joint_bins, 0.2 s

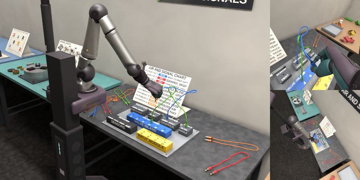R joints 60 15 -4 130 105 19 -88, 324 -329 1065, 37 17 -91, 39 -92 0, 2, tips 16 36 124, 15 61 125, 7 45 62, -10 43 56, -22 42 51. Torso joints 782. Base. Camera -830 -1183 1726, 68 61 -40, 67 -74 2

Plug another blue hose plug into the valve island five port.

141 144 126 121 120 166 133 0 128 128 128 128 128 128 128 128 128 128 128 128 128 128 128 128 128 128 128
